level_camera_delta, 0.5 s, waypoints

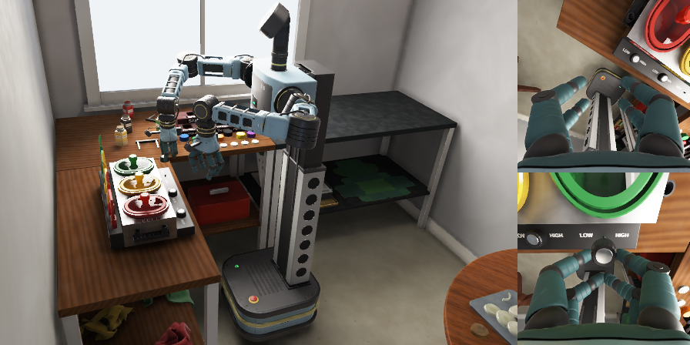R -315 872 1634, 0 100 0, -37 0 93, 27, tips 19 -21 130, 19 22 131, -19 5 126, -19 -5 126. L -129 735 1291, 0 100 0, -79 -1 62, 45, tips 18 31 131, 19 -31 131, -19 -30 131, -19 30 131. Base. Camera 1013, 3 49 87, 100 -6 0

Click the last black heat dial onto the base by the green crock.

R500532501500500501485t499525490i500461478m500480487r500520487 L500500500500500500501t500501500i500500500m500500500r500500500
